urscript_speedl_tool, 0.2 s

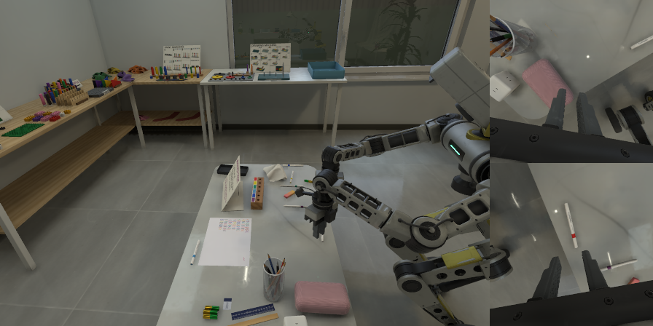R 328 734 990, 0 100 0, -98 0 20, 33. L 228 684 724, 0 100 0, 80 0 61, 18. Base. Camera 919, -2 49 87, 100 4 0

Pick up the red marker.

speedl(in_tool([-0.001, 0.000, 0.094, 0.00, 0.00, 0.00]), a=5) # right
rq_move(179) # right
speedl(in_tool([0.000, -0.001, 0.093, 0.00, 0.00, 0.00]), a=5) # left
rq_move(214) # left
set_base([0.000, 0.000, 0.00])
